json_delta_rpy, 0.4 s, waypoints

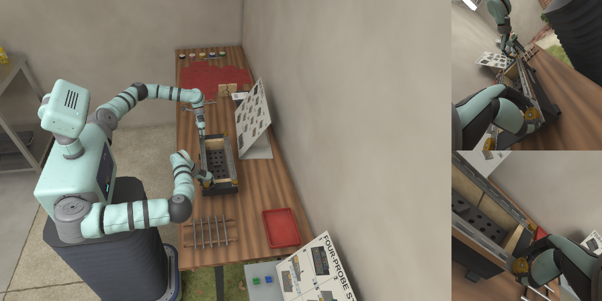R 445 67 993, 0 0 -100, 98 -19 0, 20, tips 8 23 104, 20 56 105, 5 55 104. L 446 408 994, 0 0 -100, -20 98 0, 20, tips 16 -23 104, 20 -56 105, 5 -55 105. Base. Camera 428 -725 2026, 9 69 -72, 99 -13 0

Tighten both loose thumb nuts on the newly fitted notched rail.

{"right": {"position": {"x": 0.3, "y": 2.0, "z": 0.0}, "rotation": {"roll": -0.3, "pitch": 0.0, "yaw": -3.1}, "grip": 0.32, "thumb": {"thumb_x": 2.8, "thumb_y": -2.7, "thumb_z": -0.2}, "index": {"index_x": 1.8, "index_y": 3.4, "index_z": 0.1}, "middle": {"middle_x": 0.8, "middle_y": 5.6, "middle_z": 0.2}}, "left": {"position": {"x": 2.0, "y": -0.3, "z": 0.0}, "rotation": {"roll": -0.3, "pitch": 0.4, "yaw": -1.2}, "grip": 0.32, "thumb": {"thumb_x": -1.1, "thumb_y": 3.3, "thumb_z": -0.7}, "index": {"index_x": 0.0, "index_y": -3.6, "index_z": -0.4}, "middle": {"middle_x": -0.1, "middle_y": -4.7, "middle_z": -0.4}}, "base": {"forward": 0.0, "left": 0.1, "turn_left": 0.0}}
